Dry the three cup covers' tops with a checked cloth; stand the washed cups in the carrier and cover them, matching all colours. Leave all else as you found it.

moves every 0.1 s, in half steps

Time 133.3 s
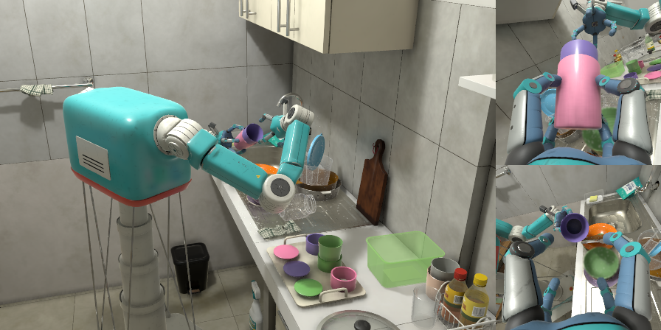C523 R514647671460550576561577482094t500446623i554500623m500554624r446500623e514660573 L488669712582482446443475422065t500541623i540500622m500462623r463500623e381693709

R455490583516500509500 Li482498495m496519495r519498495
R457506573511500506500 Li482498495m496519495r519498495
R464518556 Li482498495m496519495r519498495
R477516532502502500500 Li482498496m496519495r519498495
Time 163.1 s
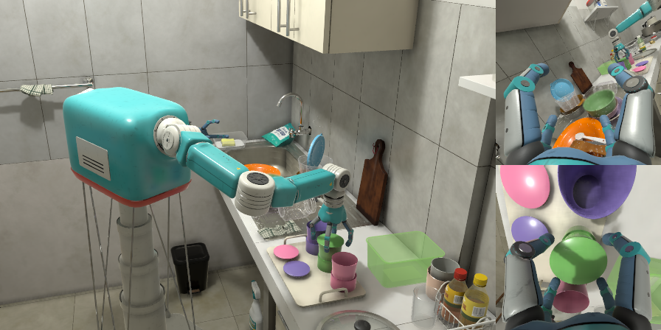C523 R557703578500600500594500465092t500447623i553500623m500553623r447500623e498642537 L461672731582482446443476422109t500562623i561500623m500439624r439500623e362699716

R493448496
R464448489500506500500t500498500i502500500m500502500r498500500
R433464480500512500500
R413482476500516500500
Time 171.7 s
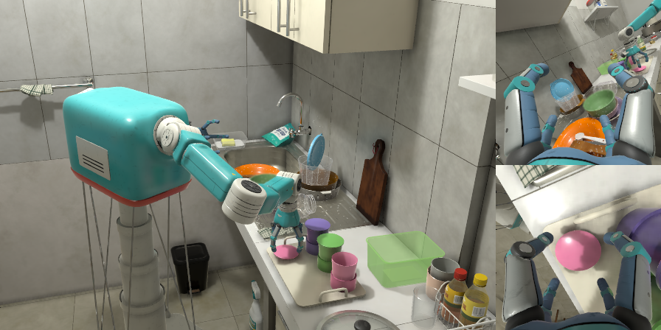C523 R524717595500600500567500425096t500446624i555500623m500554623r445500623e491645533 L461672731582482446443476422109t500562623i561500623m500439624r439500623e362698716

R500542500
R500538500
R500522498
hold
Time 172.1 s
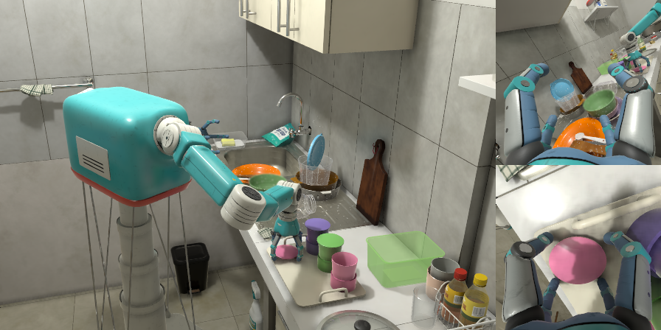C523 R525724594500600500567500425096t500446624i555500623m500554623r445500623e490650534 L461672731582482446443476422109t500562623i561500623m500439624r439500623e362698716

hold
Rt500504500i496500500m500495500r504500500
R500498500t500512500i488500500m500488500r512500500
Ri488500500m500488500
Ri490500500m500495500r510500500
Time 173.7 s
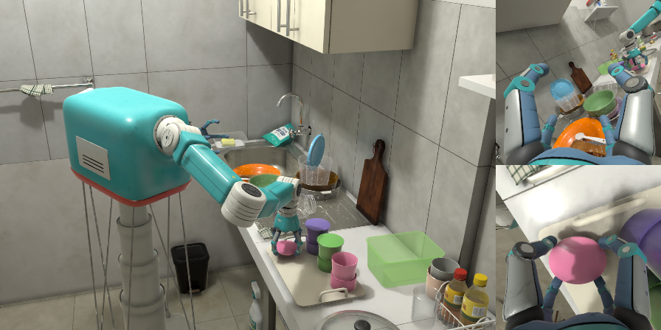C523 R525718595500600500567500425080t500452623i546500623m500545623r454500623e491647533 L461672731582482446443476422109t500562623i561500623m500439624r439500623e362698716

R498408498
R501402496
R506406491
R524426470500498500500
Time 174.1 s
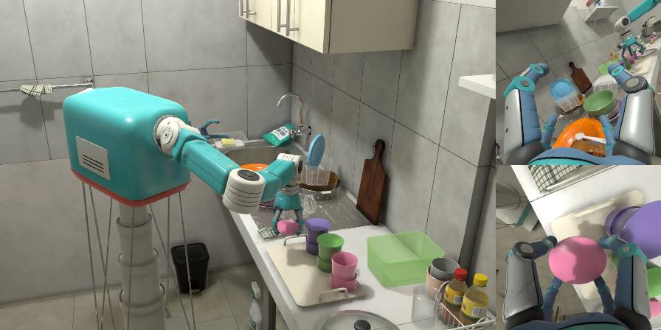C523 R525698594500600500567500425080t500452623i546500623m500545623r454500623e491636530 L461672731582482446443476422109t500562623i561500623m500439624r439500623e362698716

R543448447500496500500
R555472431500494500500
R560490426500492500500
R564498425500494500500
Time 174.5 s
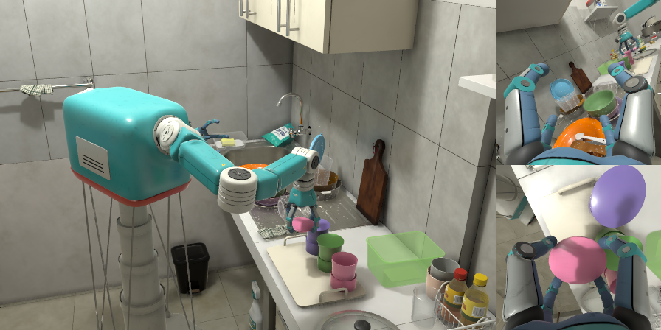C523 R536691580500600501570501429080t500452623i546500623m500545623r454500623e487634527 L461672731582482446443476422109t500562623i561500623m500439624r439500623e362698716

R564500427500494500500
R562500427498492498500
R562498427498492498500
R562496425500494498500
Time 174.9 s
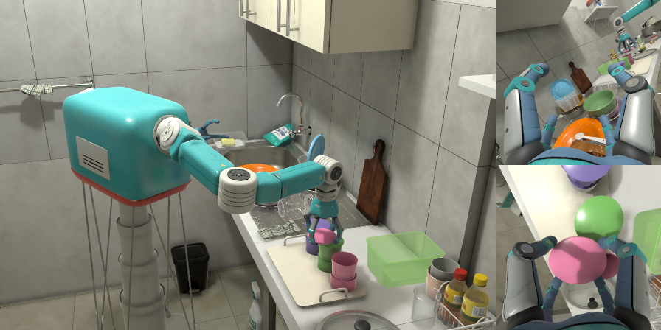C523 R550691564500600501574501432080t500452623i546500623m500545623r454500623e487634528 L461672731582482446443476422109t500562623i561500623m500439624r439500623e362698716

R559498428500494500500e518490512
R549498440498494500500e524490515
R537496456e520494514
R519498475500498498500e507498505
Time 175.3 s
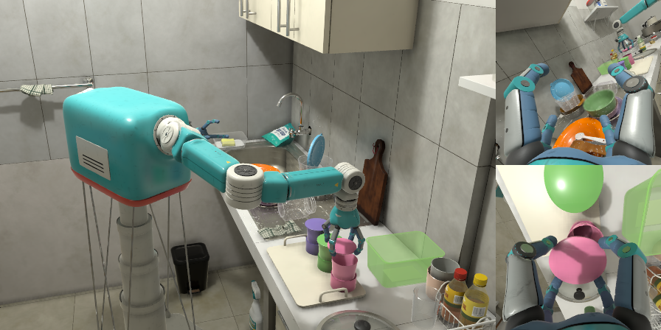C523 R561691550500600501576501435080t500452623i546500623m500545623r454500623e492633531 L461672731582482446443476422109t500562623i561500623m500439624r439500623e362698716

hold
hold
hold
R504512513498500500500
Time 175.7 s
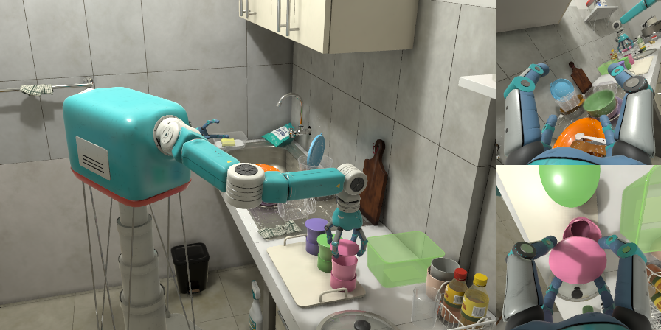C523 R562691549501600501576500435080t500452623i546500623m500545623r454500623e492633531 L461672731582482446443476422109t500562623i561500623m500439624r439500623e362698716

R509526524
R508530522
R505526515
R500522508
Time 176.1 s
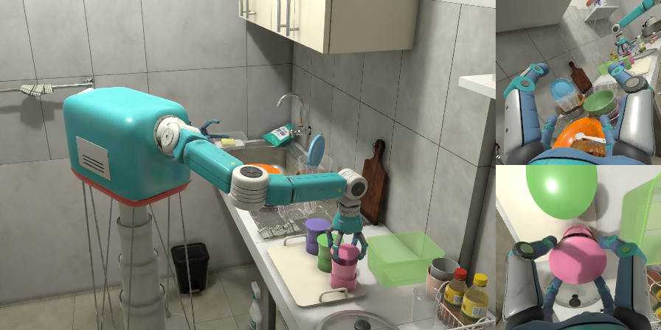C523 R564697554501600500576500435080t500452623i546500623m500545623r454500623e494636533 L461672731582482446443476422109t500562623i561500623m500439624r439500623e362698716

R500522502
R500522500
R500518500i493500500r507500500
R498510500t500499500i496500500m500497500r503500500
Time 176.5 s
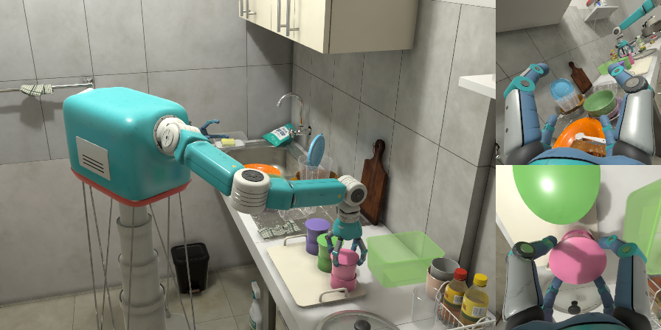C523 R564702554501600500576500435080t500452623i546500623m500545623r454500623e495638534 L461672731582482446443476422109t500562623i561500623m500439624r439500623e362698716

Rt500497500i502500500m500503500r498500500
Rt500496500i506500500m500507500r494500500
Ri507500500m500508500r493500500
Rt500498500i506500500
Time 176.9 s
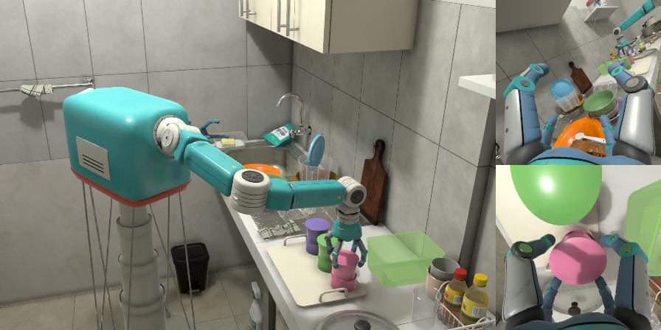C523 R564703554501600500576500435089t500448623i550500623m500550623r450500623e495639534 L461672731582482446443476422109t500562623i561500623m500439624r439500623e362698716

Ri503500500m500503500r498500500
hold
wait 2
R500470498t500492500i508500500m500508500r492500500
R498442498500502498500t500488500i511500500m500511500r489500500
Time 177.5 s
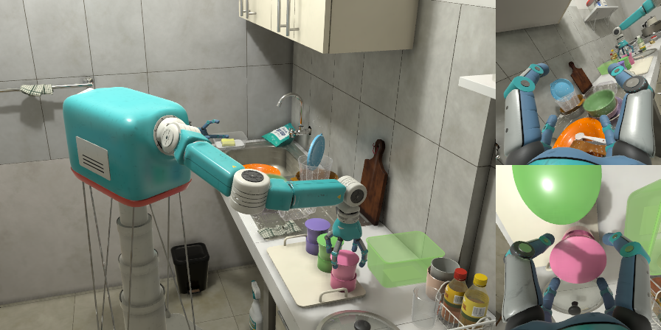C523 R564701554501600501576500435095t500446623i554500623m500554623r446500623e494638533 L461672731582482446443476422109t500562623i561500623m500439624r439500623e362698716

R488430500500508492500i510500500r490500500
R477432502501516484500
R473444503500522478500
R471460502501526476500
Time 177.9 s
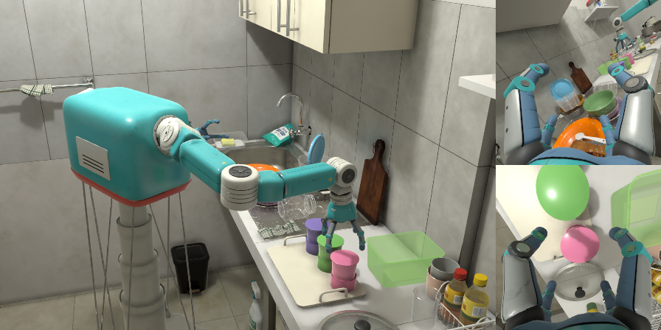C523 R560687555512599500568492427114t500436623i564500623m500563623r437500623e487633527 L461672731582482446443476422109t500562623i561500623m500439624r439500623e362698716

R469466502501526476500
R469466502501526474500
R471466504501526474500
R471470504503524476500e456526485
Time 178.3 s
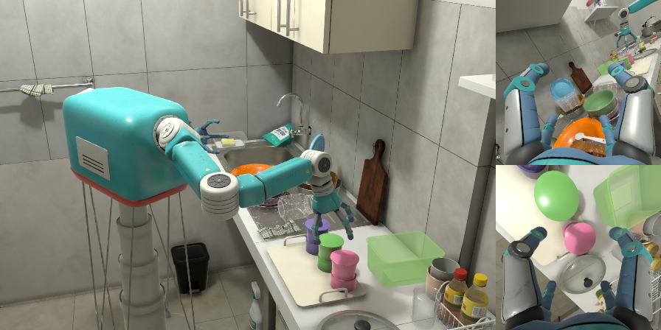C523 R554679555532595496549480415115t500436623i564500623m500563623r436500623e475636521 L461672731582482446443476422109t500562623i561500623m500439624r439500623e362698716

R475476503502520480500e465538493
R481480502501516486500e476532497
R492488500500508492500
R498496500
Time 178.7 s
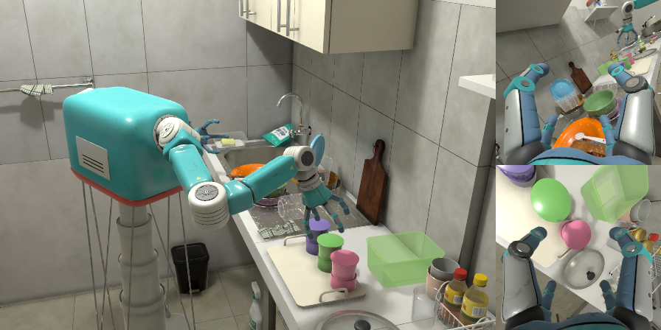C523 R550675556542590493537476410115t500436623i564500623m500564623r436500623e469642520 L461672731582482446443476422109t500562623i561500623m500439624r439500623e362698716

hold
hold
hold
hold
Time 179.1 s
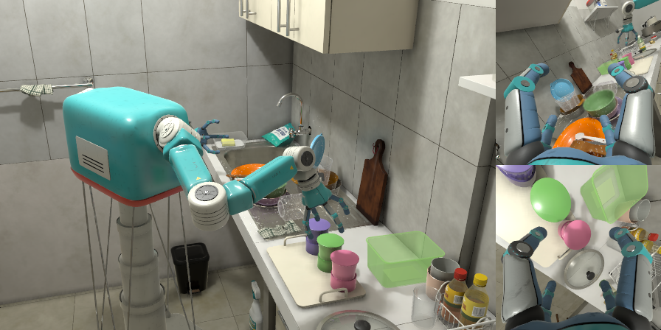C523 R550675556542590493537476410115t500436623i564500623m500564623r436500623e469642520 L461672731582482446443476422109t500562623i561500623m500439624r439500623e362698716

hold
hold
hold
hold
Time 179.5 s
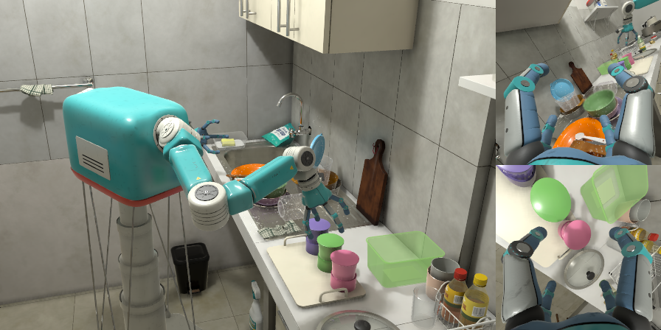C523 R550676556542591493537476410115t500436623i564500623m500564623r436500623e469642520 L461672731582482446443476422109t500562623i561500623m500439624r439500623e362698716

done
